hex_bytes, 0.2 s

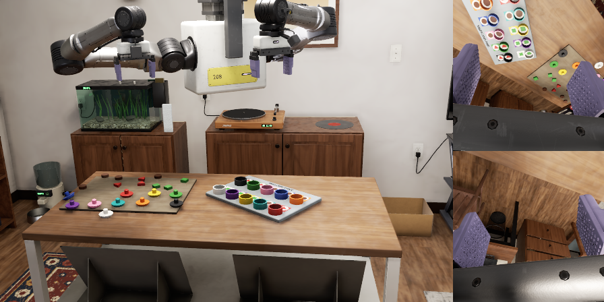R -294 214 1520, 0 100 0, 93 0 37, 94. L 125 203 1409, 0 100 0, -93 0 -38, 94. Base. Camera 705, -1 30 95, 100 3 0

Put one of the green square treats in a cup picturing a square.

8008008008008008000008008008008008008000008DD9646BE
